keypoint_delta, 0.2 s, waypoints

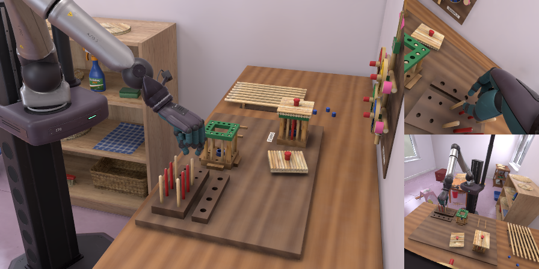R -27 539 981, 8 100 -3, 94 -9 -34, 7, tips 16 31 125, 16 62 125, 6 44 74, -10 40 66, -21 39 60. Base. Camera 684, 0 45 89, 100 0 0

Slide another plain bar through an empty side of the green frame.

R500512499504499498496500501t500500500i500500500m500500500r500500500l500500500 B500500500
